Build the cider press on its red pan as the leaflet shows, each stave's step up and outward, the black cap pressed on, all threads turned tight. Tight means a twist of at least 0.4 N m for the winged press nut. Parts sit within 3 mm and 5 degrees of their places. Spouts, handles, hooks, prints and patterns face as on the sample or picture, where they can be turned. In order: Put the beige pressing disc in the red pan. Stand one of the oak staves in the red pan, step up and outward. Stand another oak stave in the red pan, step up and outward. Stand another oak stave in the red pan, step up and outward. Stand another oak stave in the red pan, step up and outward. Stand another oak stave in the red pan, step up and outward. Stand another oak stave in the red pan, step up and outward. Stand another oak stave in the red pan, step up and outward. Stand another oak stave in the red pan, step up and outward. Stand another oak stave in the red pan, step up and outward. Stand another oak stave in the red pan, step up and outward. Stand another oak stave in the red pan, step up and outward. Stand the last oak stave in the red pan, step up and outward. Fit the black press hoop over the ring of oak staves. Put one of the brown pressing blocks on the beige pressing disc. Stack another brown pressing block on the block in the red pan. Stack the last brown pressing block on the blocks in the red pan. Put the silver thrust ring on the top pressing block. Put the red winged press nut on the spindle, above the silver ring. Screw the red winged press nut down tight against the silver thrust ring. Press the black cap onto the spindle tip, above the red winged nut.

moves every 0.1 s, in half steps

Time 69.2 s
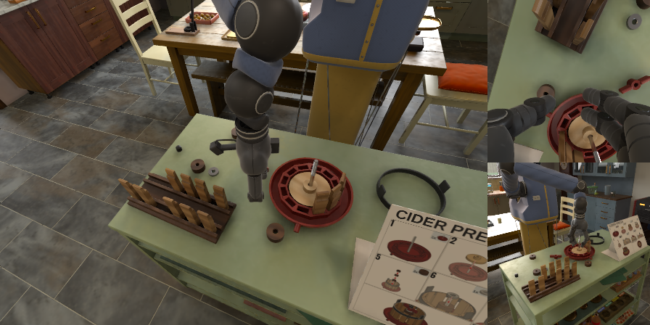C550 R497618333500600505506495600036t500470677i515528678m485529678e464495428

R397494525499516502500
R399496529502516501500
R400496534502516501500
R402496538500516503500
R403494544499516502500e459504547
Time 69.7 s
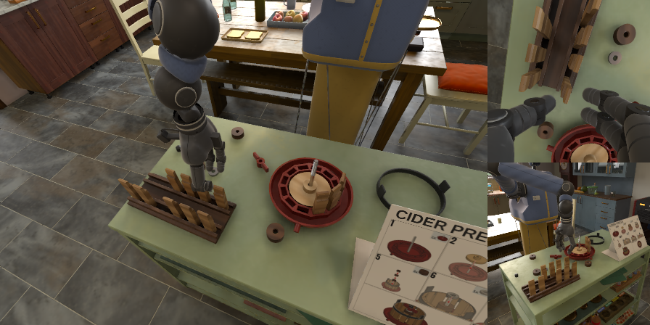C550 R468617341501600506521494598036t500470677i515528678m485529678e452496441

R405494548500518500500
R408496550500516500500
R408504550500516503500
R416510546500516503500
R429516538502516501500e474520526
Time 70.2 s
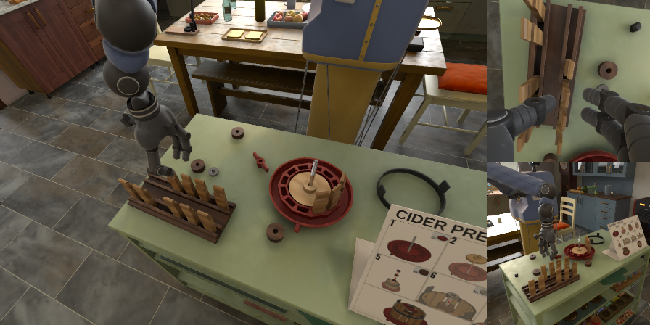C550 R443618354501600505536495593036t500470677i515528678m485529678e440498455

R454520526502512501500e484518513
R480520515499508502500e490516503
R497510505499504502500e495516497
R502500501e500510493
hold
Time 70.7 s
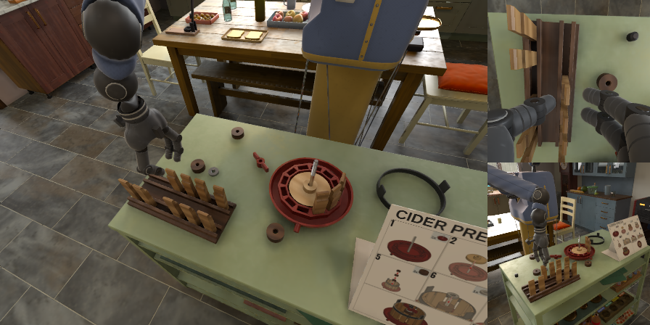C550 R436623358502600505543495590036t500470677i515528678m485529678e437501458

hold
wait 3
R504494501
hold
hold
hold
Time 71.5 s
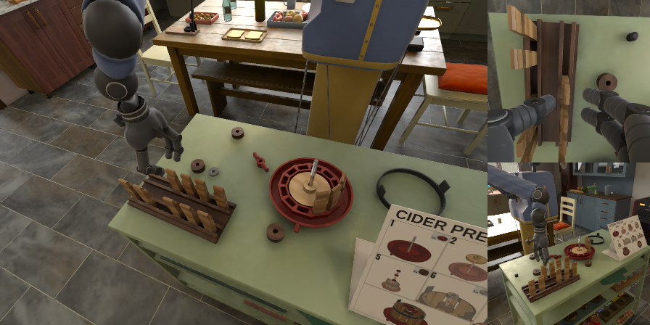C550 R436622358501600505542495590036t500470677i515528678m485529678e437500459

R502508501500502500500t500505500i500494500m500494500
R502520501
R502530501t500505500m500494500
R503534502t500505500i500494500m500494500
R503530502t500505500i500494500m500494500
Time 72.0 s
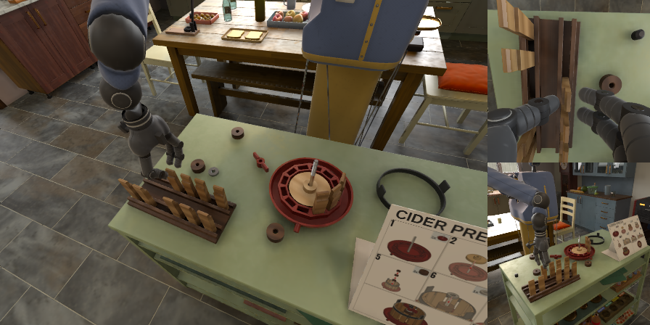C550 R436630358502600505543494590021t500477677i515521678m485521679e436505457

R503520502t500505500i500494500m500494500
R503508502t500505500i500494500m500494500
Rt500505500i500494500m500494500
Rt500505500i500494500m500494500
Rt500505500i500494499m500494499
